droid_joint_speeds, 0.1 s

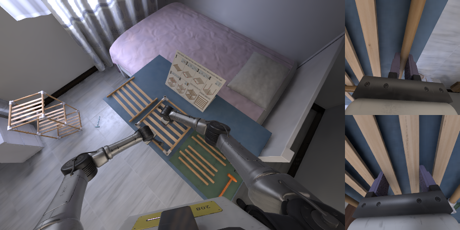R joints 40 5 -73 54 44 -69 11, 497 -25 19, 0 1 -100, 62 -78 -1, 70. L joints 36 28 -84 88 42 -70 -75, 384 119 26, -1 0 -100, -62 78 1, 14. Torso joints 531. Base. Camera 215 -10 875, 36 -6 -93, -17 -98 0

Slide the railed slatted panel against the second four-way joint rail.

[-0.02, 0.02, 0.03, -0.01, 0.03, 0.08, -0.05, 0.10, 0.00, 0.01, 0.01, 0.03, -0.02, -0.02, 0.04, 0.63, 0.000, 0.000, 0.000, 0.00]
